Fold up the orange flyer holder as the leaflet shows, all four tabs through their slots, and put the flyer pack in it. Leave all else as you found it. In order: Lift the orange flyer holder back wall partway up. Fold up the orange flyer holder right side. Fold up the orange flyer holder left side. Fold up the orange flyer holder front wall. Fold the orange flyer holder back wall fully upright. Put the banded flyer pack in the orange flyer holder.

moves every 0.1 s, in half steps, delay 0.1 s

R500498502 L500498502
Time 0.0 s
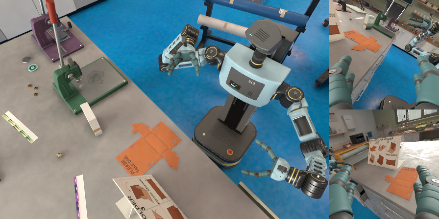C557 R520694427481514403404520521112t519434631i519566631m481566631r481434631e503754499 L586718335421523556545461580112t519566631i519434631m481434631r481566631e669746355

R500496502 L500496502
R500488502e500490500 L502488502e498488500
R502476502e500478500 L502476502e498476500
R502462504e500464500 L502462504e500462500
R502450504e500452498 L502448504e496452499
R502436502e498438498 L500436502e494442499
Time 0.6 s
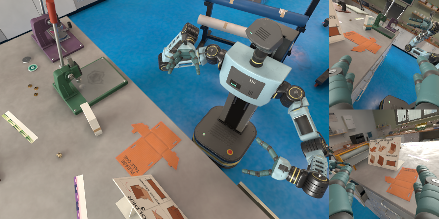C557 R520691427481514403404520521112t519434631i519566631m481566631r481434631e503751499 L586715335421523556545460580112t519566631i519434631m481434631r481566631e669743355

R500434502e498436498 L500434502e494440499
R500438502e500440498 L500438502e494442499
R500442502e500444500 L502442502e498444500
R502442502e500446500 L502442502e498444500
R502442502e500444500 L502442502e498442500
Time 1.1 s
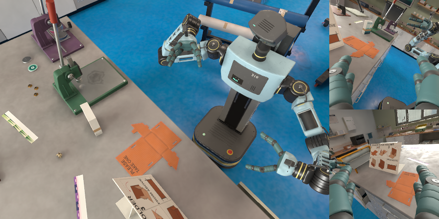C557 R520679427481515403404520521112t519434631i519566631m481566631r481434631e502739499 L586703335421523556545461580112t519566631i519434631m481434631r481566631e668732355

R502440502e500444500 L500440502e498442500
R500440502e500444500 L500440504e498440500
R500440502e500444500 L500440504e498440500
R500440504e500444500 L502440504e498440500
R502438504e500440500 L502438502e498440500
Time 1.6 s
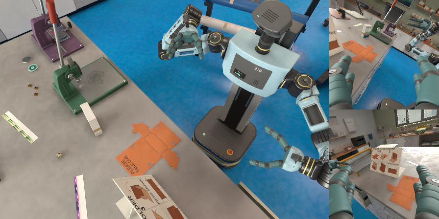C557 R520667427481514403404520521112t519434631i519566631m481566631r481434631e502727499 L586691335421523556545460580112t519566631i519434631m481434631r481566631e669720355

R502440504e500442500 L502440502e498440500
R502440502e500442500 L500440502e496440500
R500440502e500442500 L500438502e496440500
R500442502e500444500 L500440502e498442500
R500446502e500450500 L502446502e498446500
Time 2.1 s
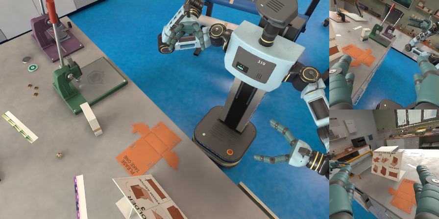C557 R520655427481514403404520521112t519434631i519566631m481566631r481434631e502715499 L586679335421523556545460580112t519566631i519434631m481434631r481566631e669708355

R502448502e502452500 L502448504e500448500
R502452502e502456500 L502452504e502448502
R502460504e504464501 L500462504e502456502
R502474504 L500474502e500468500
hold
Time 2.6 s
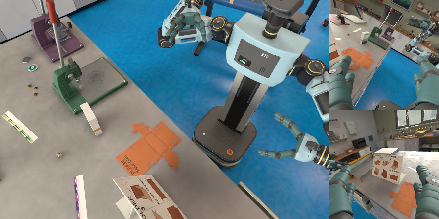C557 R520645427481514403404520521112t519434631i519566631m481566631r481434631e502705499 L586669335421523556545460580112t519566631i519434631m481434631r481566631e669698355

hold
hold
hold
L502498504
hold
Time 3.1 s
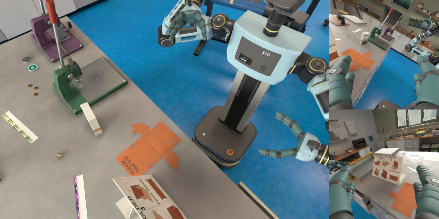C557 R520644427481514403404520521112t519434631i519566631m481566631r481434631e503704499 L585668335421523556545460580112t519566631i519434631m481434631r481566631e669696355

hold
B500498502
B499490507
B498480514
B498469521
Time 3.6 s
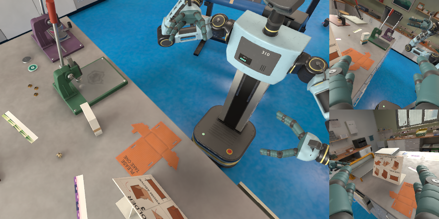C557 R520643426483515403404520520112t519434631i519566631m481566631r481434631e501704499 L587668335420523555544460580112t519566631i519434631m481434631r481566631e669696357

B497460527
B497452532
B497445537
B497440541
B497438543
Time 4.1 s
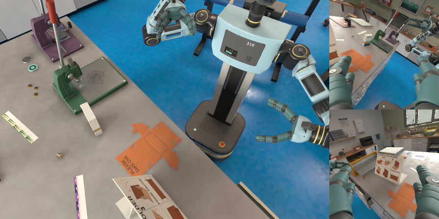C557 R507643432494514401402520509112t519434631i519566631m481566631r481434631e482704501 L584668349414523545534461585112t519566631i519434631m481434631r481566631e664696377

B497437543
B497438543
B497440541
B497444538
B497450534
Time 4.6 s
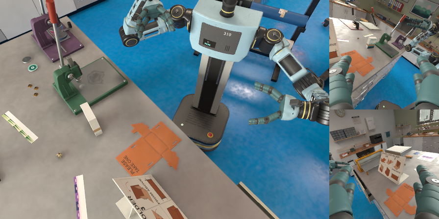C557 R488643435510514402402520493112t519434631i519566631m481566631r481434631e454704499 L578668366408523531520461590112t519566631i519434631m481434631r481566631e654696407

B497458529
B497467523
B498477516
B499487509
hold
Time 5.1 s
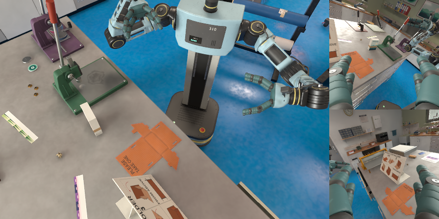C557 R478644436519514403403521484112t519434631i519566631m481566631r481434631e436704495 L573668375405523522512461591112t519566631i519434631m481434631r481566631e645696424

hold
hold
hold
hold
hold
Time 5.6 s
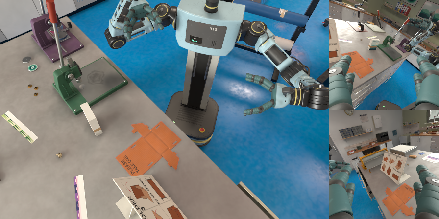C557 R479643435519514403403520484112t519434631i519566631m481566631r481434631e435704495 L574668375405523522512460591112t519566631i519434631m481434631r481566631e644696425

hold
hold
hold
Rt500496498i500504498m500504498r500496498
Rt500486493i500514493m500514493r500486493
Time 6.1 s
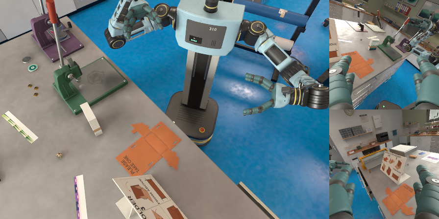C557 R479643435519514403403520484112t519434631i519566631m481566631r481434631e435704495 L574668375405523522512460591112t519566631i519434631m481434631r481566631e644696425

Rt500478487i500523487m500523487r500477487
Rt500476484i500525484m500525484r500475484
Ri500518486m500518486r500482486
hold
Rt500497497i500504496m500504496r500496496
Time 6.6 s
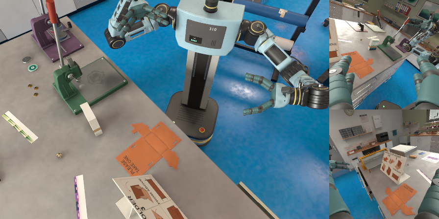C557 R479643435519514403403520484112t519407614i519592615m481592615r481408615e435704495 L574668375405523522512460591112t519566631i519434631m481434631r481566631e644696425

hold
R500500502 Lt500495500i500505500m500505500r500495500
R502508498502502500500 L499502504t500488500i500512500m500512500r500488500
R503520490506502501500 L499508504t500488500i500512500m500512500r500488500
R505544475512504500500 L497518506502498500500t500489500i500511500m500511500r500489500
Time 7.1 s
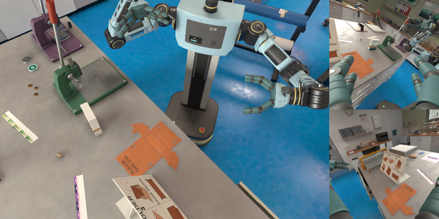C557 R479644435519515403403521484112t519405613i519594613m481594613r481406613e435704495 L574668375405523522512460591101t519558631i519441631m481441631r481559631e644696425

R505566459518508502500 L495528509502498502500t500489500i500511500m500511500r500489500
R507590445526510501500 L493538511504498501500t500489500i500511500m500511500r500489500
R510606434531512502500e508522497 L493544511504498501500t500489500i500511500m500511500r500489500
R511616428532512502500e511524491 L492546513504496501500t500489500i500511500m500511500r500489500
R511620426534514502500e512522484 L490548513504496501500t500489500i500511500m500511500r500489500
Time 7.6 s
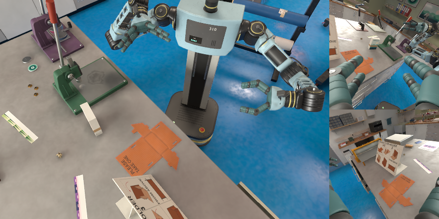C557 R480660425513530405403521493112t519405613i519594613m481594613r481406613e436707496 L573675376405522521511459590069t519542631i519456631m481456631r481544631e647699427

R511622426534514502500e517520478 L492550513504496501500t500488500i500511500m500511500r500489500
R511622426534514502500 L492550513504496501500t500488500i500512500m500512500r500488500
R513624426534514502500 L492550513504496501500t500495500i500511500m500511500r500489500
R513624424535514504500 L490550513504496501500t500496500i500505500m500505500r500495500
R513624424535514504500 L490550513504498501500t500497499i500503499m500503499r500497499
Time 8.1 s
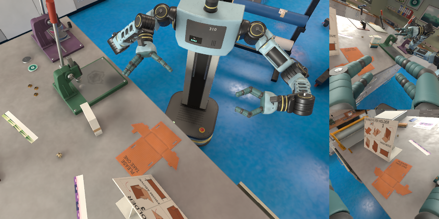C557 R482685409504551414402521507112t519405613i519594613m481594613r481406613e439711492 L571685378404520519508456589039t519527631i519472632m481472632r481528632e651705432

R511622424535514504500 L490550513504498501500t500491498i500511497m500511497r500489497
R511622424534514502500e544522448 L492550513504496501500t500499500i500502500m500502500r500498500
R511622424534514502500 L490548513504496501500
R510624422534514502500 L490548513i500497501m500497501r500503501
R512624422533514504500 L490548513504498501500
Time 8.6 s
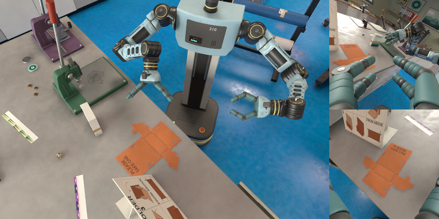C557 R484710394496570429403516521112t519405612i519594613m481594613r481406613e446715483 L569695380403518517507453588032t519524631i519476631m481476631r481524631e654709436

R510622422533514504500 L490550513504496501500
R511622424532514502500 L490550513504496503500
R511622424532514502500 L490550513
R511620424532514502500 L490550513504496501500
R509614426531512502500 L490546513
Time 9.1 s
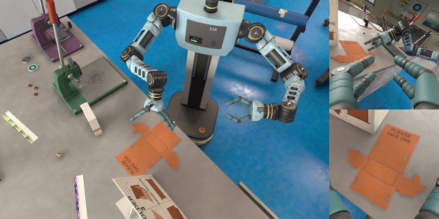C557 R486735378489585449406508533112t519405613i519594613m481594613r481406613e458716471 L567705382403516515506451587033t519525631i519475631m481475631r481525631e656713439

R508602435529510502500 L491542511504496501500
R508580451522508501500 L493532511
R506558467514506502500 L495522509
R502532482508504501500 L497512506
R499514492
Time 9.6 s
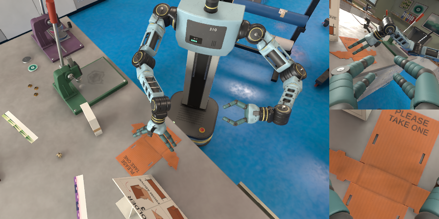C557 R487753367485593465408500540112t519405612i519594613m481594613r481406613e473712460 L566712383402515514504449586033t519525631i519475631m481475631r481525631e657715442

hold
hold
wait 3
L499498504
R499496504 L497498506
hold
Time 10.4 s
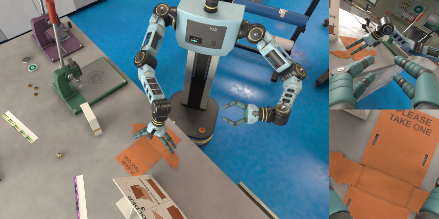C557 R487754366485593466408500540112t519405612i519594613m481594613r481406613e476711459 L565713383402515514504449586033t519525631i519475631m481475631r481525631e657716442

hold
R499498504
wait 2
R499506504 L499502504502498502500
R499516504 L499508506506494503500
R499530504 L497520506513490504500
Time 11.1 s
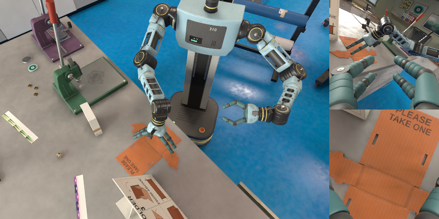C557 R487754366485593466408500540112t519405612i519594613m481594613r481406613e476711459 L565713384402515513504449586033t519525631i519475631m481475631r481525631e657716442

R498540502 L497530508517486508500e515504520
R498540502 L495540509521482509500e515508526
R498534502 L495544511524480511500
R501524508 L495544511526478511500
R504516516 L495544511526478511500
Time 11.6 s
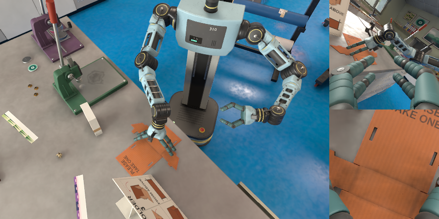C557 R487762366485593466408500540112t519405612i519594613m481594613r481406613e477713459 L564720385400507504499438578034t519525631i519475631m481475631r481525631e660717447

R512508529 L495544509526478511500
R519504540500496500500 L495546511525478509500
R524504547500490500500 L493546511526478511500
R529504551500480500500 L493544511526478511500
R529502551500470500500r500502502 L493544511526478511500
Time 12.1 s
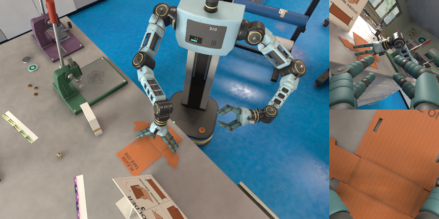C557 R490763372486593465407500538112t519405612i519594613m481596612r481404611e473717463 L564729386401500490493425565034t519525631i519475631m481475631r481525631e662720453

R531502551500460500500m500498502 L495546511526478511500
R530502547500454500500r500503502 L495544509526478511500
R530502545502450500500m500497502 L495544509526478511500
R529502541502448500500r500503502 L493544509526478511500
R527504539502448502500m500497502 L493546511525478509500
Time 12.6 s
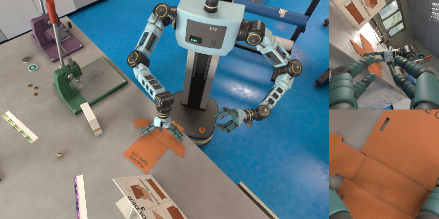C557 R497762380496592462401500511112t519405612i519594613m481594613r481407614e466721469 L563738387403496474491414550034t519525631i519475631m481475631r481525631e662726460

R525506535500448502500r500499499 L493546511525478509500
R524508533500448502500 L495546509526478511500
R522508530500448502500r500498499 L495544509526478511500
R520506528500446500500m500500499r500499499 L495544509526478511500
R517506524500446500500m500501499 L493544509526478511500
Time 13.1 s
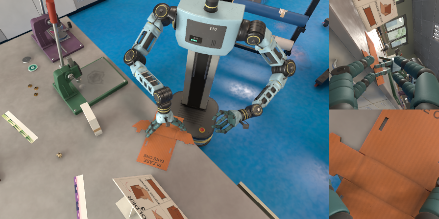C557 R502763387508593463403499477112t519405612i519594613m481593614r481405612e461722473 L562747388409495459491406532034t519525631i519475631m481475631r481525631e660732467

R517504522500446498500 L493544509526478511500
R514504518500448498500m500502498r500502502 L493544509526478511500
R514504514500448498500r500503502 L495544509526478511500
R512504513500448498500m500501499 L495544509526478511500
R509504511500448498500r500503502 L493542507525478509500
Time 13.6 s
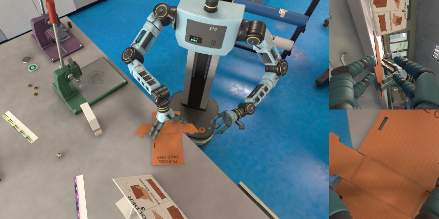C557 R505763390519593468417498445112t519405612i519594613m481594613r481404612e458721474 L561756389416496445495401514034t519525631i519475631m481475631r481525631e655739476

R505504509500448498500m500501499r500502501 L490538503521482507500
R503504510500448500500 L483530496517486506500
R503504508500448500500 L476520489513490504500
R503504510500446500500r500499499 L469510480
R503504510498446500500m500499501 L465502476
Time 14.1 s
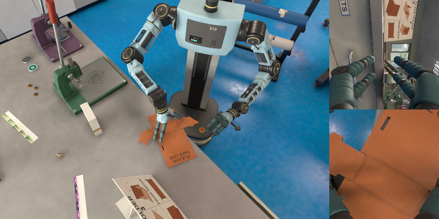C557 R507763392530593478441500420112t519405612i519594613m481596611r481408615e458719473 L558762388423500436500400501034t519525631i519475631m481475631r481525631e649745481

R501504510498448500500r500498498 L465500474
R503502508498454500500m500498502 L465498474
R501500506500464500500r500499498 L467498474
R500494504500482500500m500497502 L473498479
R498486502500498498500m500497503r500498498 L482498486
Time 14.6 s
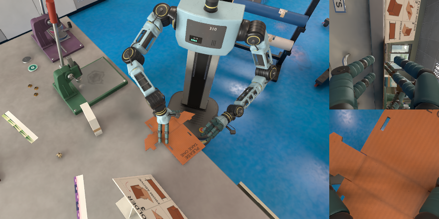C557 R507763393535593488467500406112t519405612i519594613m481596611r481407614e459717471 L551763383423500436500400500034t519525631i519475631m481475631r481525631e644747475

R498468500500510498500m500497503 L489498493
R498450500500516498500r500496496
R500444502m500499500r500497497
R500452502m500501499r500498498
R500468502r500498498
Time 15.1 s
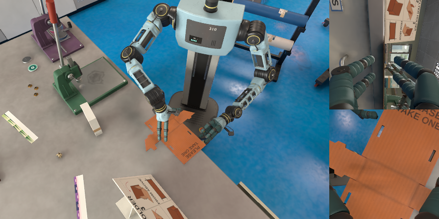C557 R507756393535593486462500408112t519405612i519594613m481593614r481408614e458715471 L549763381423500436500400500034t519525631i519475631m481475631r481525631e642748473

hold
R500492502
hold
hold
hold
hold
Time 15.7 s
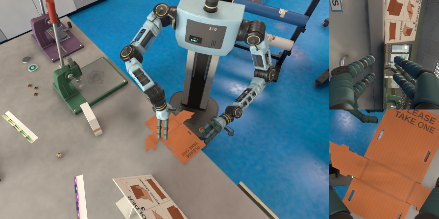C557 R507753393535593486461500408112t519405612i519594613m481594613r481407614e458714470 L550763381423500436500400500034t519525631i519475631m481475631r481525631e642748473

hold
L500500502
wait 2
R496498502500504498500t500514509i500487509m500487509r500513509 L499500492t500495500i500505500m500505500r500495500
R490496501499508492500 L496498482500498500500
R482492502500516484500t500513508i500488507m500487508r500513508 L486498469500496500500t500494500i500505500m500505500r500495500
R474488501499522478500t500512508i500489506m500489507r500510506 L477498463t500494500i500505500m500505500r500495500
R468484502499528472500t500512508i500490506m500490506r500509505e476522533 L475498465t500495500i500505500m500505500r500495500
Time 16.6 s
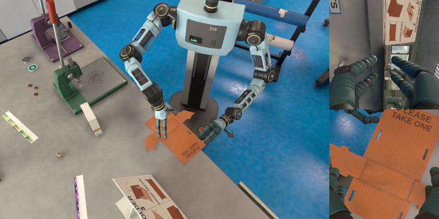C557 R506752393539591484456502410112t519419622i519582621m481582621r481420623e456714472 L549763378424500435500400500023t519519631i519480631m481480631r481520631e640748471

R464484502498530470500t500512508i500488508m500488508r500513508 L476498473500498500500t500494500i500505500m500505500r500495500
R464484502500532468500t500513505i500489507m500487507r500513506 L484498484t500494500i500505500m500505500r500495500
R464484502500532468500t500513503i500488506m500487505r500512505 Lt500494500i500505500m500505500r500495500
R464484502500532468500t500512501i500487503m500487503r500511502 Lt500494500i500505500m500505500r500495500
R464484502500532468500t500512500i500488501m500489501r500514501 Lt500494500i500505500m500505500r500495500
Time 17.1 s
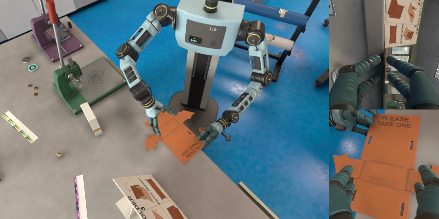C557 R499749393552581474440513421111t519439631i519567630m481565631r481435631e451718479 L545763373425500434500400500008t519510631i519487631m481487631r481513631e636749466

R464484502500532468500t500511500i500488500m500488500r500512500 Lt500494500i500505500m500505500r500495500
R464486502500530468500t500511500i500489500m500489500r500511500 Lt500500499i500505500m500505500r500495500
R466486502498530468500t500504500i500488500m500489500r500510500 Lt500501499i500501500m500501500r500495500
R464486502498532468500t500504500i500495500m500496500r500504500 Lt500494497i500506497m500506497r500494497
R466486502498532468500i500495500m500496500r500504500 Lt500483493i500519490m500519490r500481490
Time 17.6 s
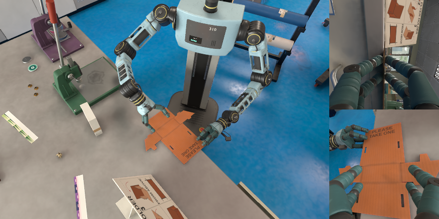C557 R492746392562568461429528435080t519453631i519549631m481549631r481452631e447722488 L545763373425500434500400500001t519508631i519491632m481491632r481508632e636749466

R466486502500532468500t500501500i500499500m500499500r500501500 Lt500476487i500531480m500531480r500470480
R466492500500532468500t500507500i500488500m500488500r500512500 L502498502t500475485i500534476m500534476r500468477
R466498498500532468500t500501500i500497500m500497500r500502500 L502494502i500534475
R466506498498532468500t500508500i500488500m500488500r500512500 L500484502
R467510496498532468500t500497500i500502500m500503500r500497500 L500472502
